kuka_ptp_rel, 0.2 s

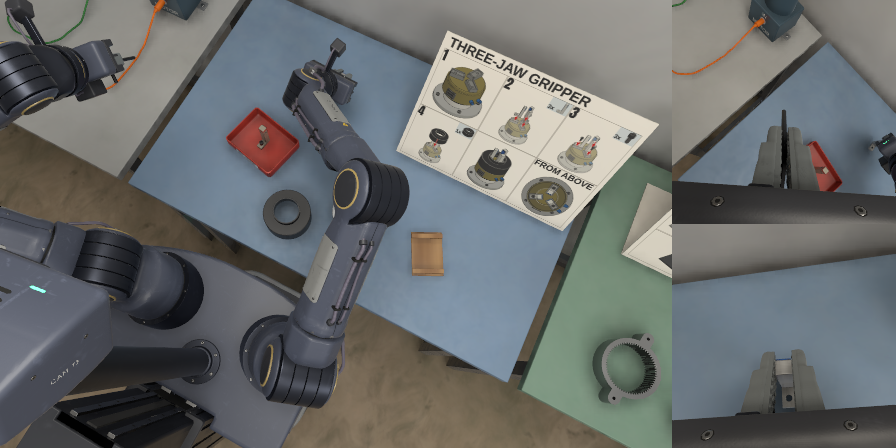R joints -16 60 20 75 -92 46 -93, 676 27 955, 71 -3 -71, -5 -100 -1, 13. L joints -68 -28 -25 109 -61 87 78, 362 303 1234, 61 21 -77, 60 -76 27, 4. Torso joints 520. Base. Camera 120 -241 1915, 23 12 -96, 46 -89 0

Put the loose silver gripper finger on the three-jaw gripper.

R: PTP_REL {A1 1.14, A2 -3.36, A3 1.87, A4 1.98, A5 2.24, A6 0.12, A7 6.40}
R: GRIP(0.0)
L: PTP_REL {A1 0.00, A2 -0.01, A3 -0.05, A4 0.10, A5 -0.02, A6 -0.09, A7 0.06}
L: GRIP(0.1)
